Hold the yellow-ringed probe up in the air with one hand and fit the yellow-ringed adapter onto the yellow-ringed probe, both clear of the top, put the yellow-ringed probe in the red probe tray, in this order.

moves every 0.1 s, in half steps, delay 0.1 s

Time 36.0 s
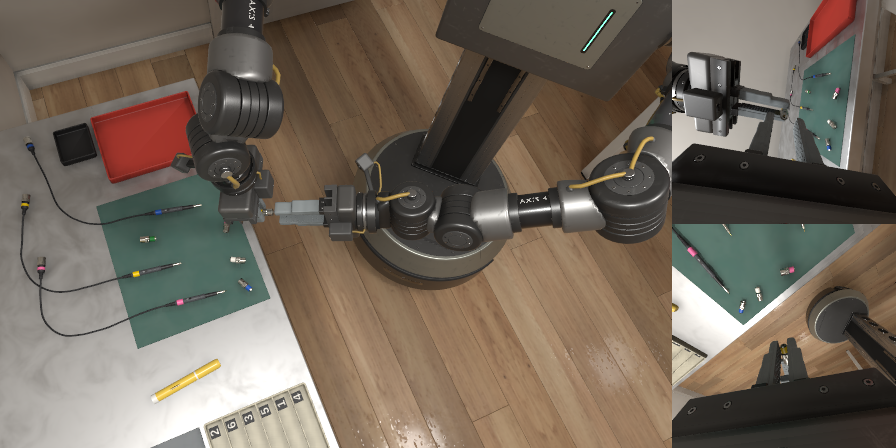C566 R488714344521598499504500600011e483631406 L495711344402521503521598499028e619668335

R500500500 L492502503
L485502505
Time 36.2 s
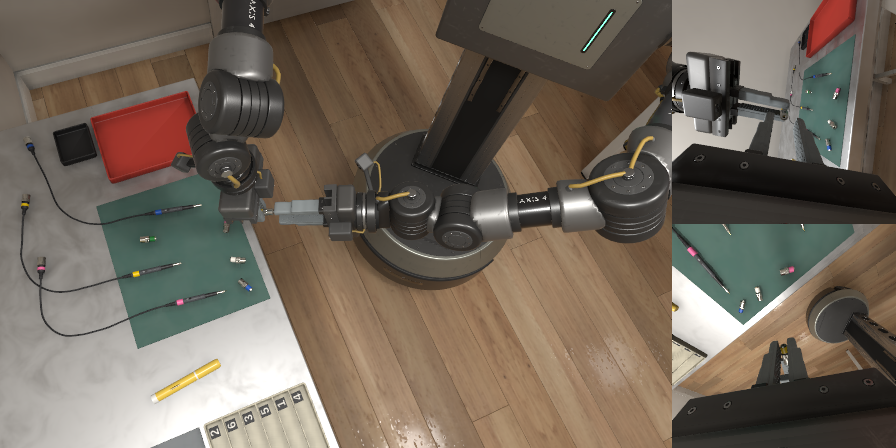C566 R488714344521598499504500600011e483631406 L495711344402521503521598499028e619669336

L482502506
L483502504
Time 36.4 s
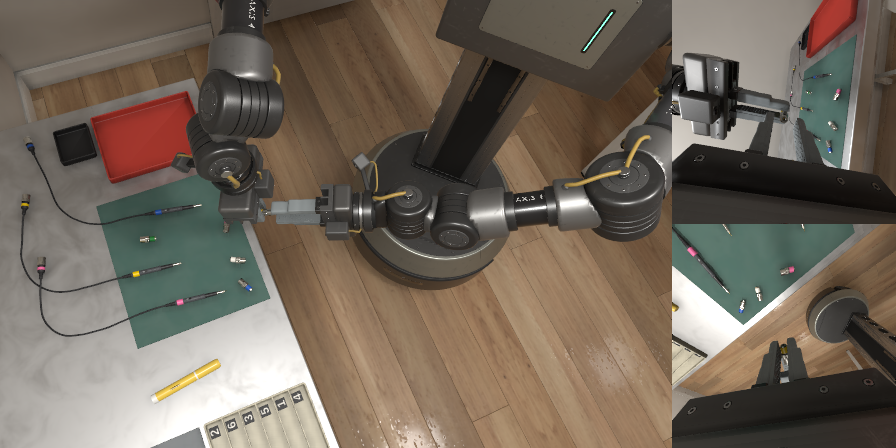C566 R488714344521598499504500600011e483631406 L493712344402521503521598499028e617669337

L488502504
hold
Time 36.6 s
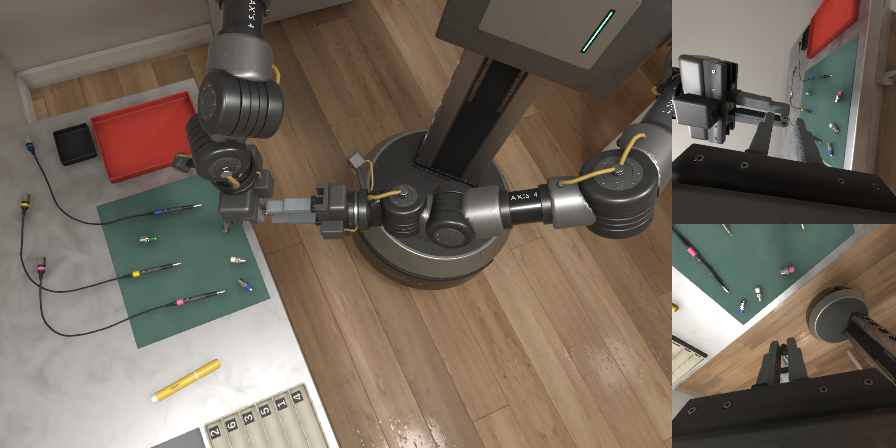C566 R488714344521598499504500600011e483631406 L491712345402521503521598499028e616670338

hold
hold
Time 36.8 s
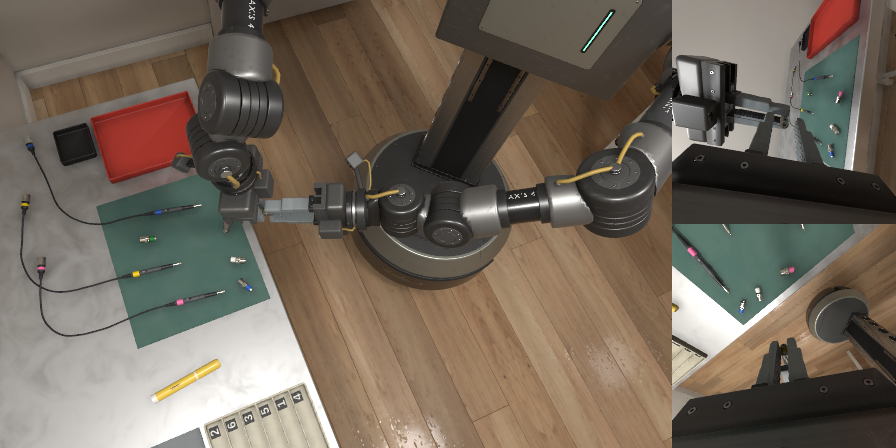C566 R488714344521598499504500600011e483631406 L491712345402521503521598499028e616670338

L500500500500500500472
hold
hold
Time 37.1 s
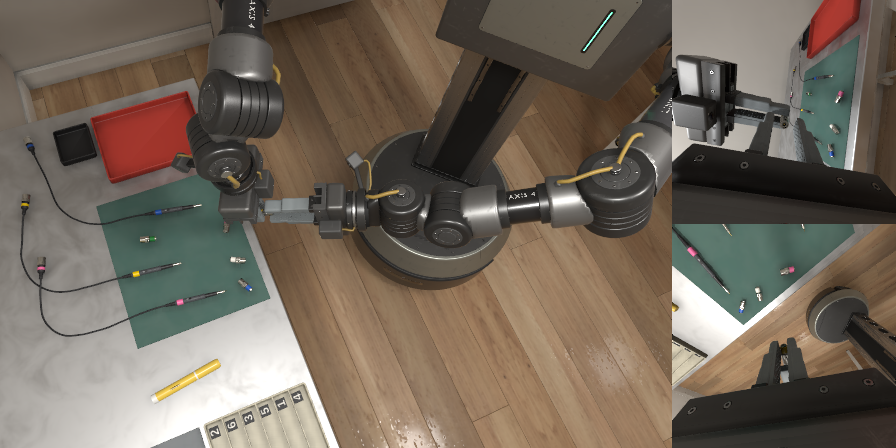C566 R488714344521598499504500600011e483631406 L491712345402521503521598499024e616670338

hold
hold
